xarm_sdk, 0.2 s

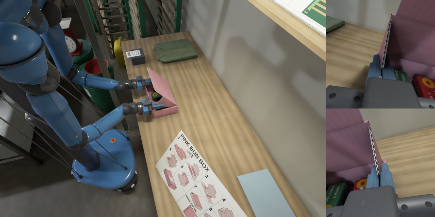R 515 -83 111, 99 -9 -11, -10 -99 -4, 6. L 525 133 113, 99 1 -11, 2 -100 4, 6. Base. Camera 324 -714 970, 18 57 -81, 95 -31 -1
right.set_servo_cartesian([514.8, -83.5, 111.4, -158.7, -83.2, -26.7])
right.set_gripper_position(57)
left.set_servo_cartesian([525.3, 133.5, 113.2, 158.6, -83.4, 22.3])
left.set_gripper_position(57)
base.move(0.0, 0.0, 0.0)

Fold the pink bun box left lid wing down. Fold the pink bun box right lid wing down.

right.set_servo_cartesian([515.0, -82.7, 110.2, -156.5, -83.2, -28.9])
right.set_gripper_position(193)
left.set_servo_cartesian([525.1, 132.3, 111.0, 160.0, -83.7, 20.5])
left.set_gripper_position(0)
base.move(0.1, 0.1, 0.0)
